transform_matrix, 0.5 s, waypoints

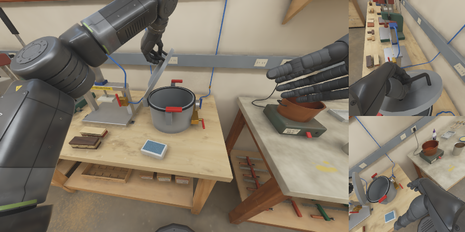R 324 -146 427, 35 73 -59, 68 -63 -38, 96, tips 15 -12 123, 21 106 124, 4 106 125, -13 107 122, -28 104 102. L 654 155 385, 59 -26 -76, -4 -96 29, 0, tips 16 -45 121, 23 -53 125, 4 -49 122, -12 -55 120, -27 -53 109. Camera 103 9 506, 76 11 -64, 14 -99 -1
right matrix: 0.643 0.683 0.347 0.324 0.270 -0.626 0.732 -0.146 0.717 -0.377 -0.586 0.427; gripper: 0.096; thumb: 0.015 -0.012 0.123; index: 0.021 0.106 0.124; middle: 0.004 0.106 0.125; ring: -0.013 0.107 0.122; little: -0.028 0.104 0.102
left matrix: 0.804 -0.037 0.593 0.654 0.146 -0.955 -0.257 0.155 0.576 0.294 -0.763 0.385; gripper: 0.000; thumb: 0.016 -0.045 0.121; index: 0.023 -0.053 0.125; middle: 0.004 -0.049 0.122; ring: -0.012 -0.055 0.120; little: -0.027 -0.053 0.109

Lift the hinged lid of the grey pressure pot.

right matrix: 0.643 0.682 0.348 0.324 0.270 -0.626 0.731 -0.146 0.717 -0.377 -0.587 0.427
left matrix: 0.769 -0.037 0.639 0.644 0.136 -0.966 -0.219 0.279 0.625 0.255 -0.738 0.408; thumb: 0.020 -0.070 0.107; index: 0.020 -0.035 0.116; middle: 0.004 -0.045 0.121
